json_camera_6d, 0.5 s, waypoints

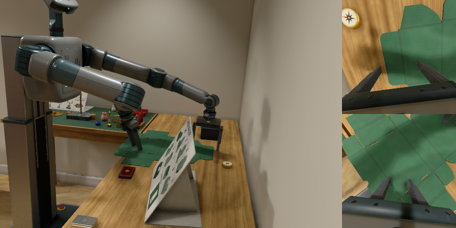R -187 174 1592, 23 87 44, 58 24 -78, 60. L 189 181 1616, -10 96 27, -98 -14 14, 128. Base. Camera 610, 6 -96 -26
{"right": {"position": [-0.187, 0.174, 1.592], "rotation": [0.785, -0.430, 0.446, 0.576, 0.242, -0.781], "gripper": 0.060}, "left": {"position": [0.189, 0.181, 1.616], "rotation": [-0.167, 0.250, -0.954, -0.981, -0.140, 0.135], "gripper": 0.128}, "base": [0.000, 0.000, 0.000]}

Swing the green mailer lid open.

{"right": {"position": [-0.188, 0.184, 1.594], "rotation": [0.786, -0.424, 0.449, 0.577, 0.243, -0.780], "gripper": 0.060}, "left": {"position": [0.189, 0.183, 1.617], "rotation": [-0.167, 0.249, -0.954, -0.981, -0.139, 0.135], "gripper": 0.128}, "base": [0.000, 0.000, 0.000]}
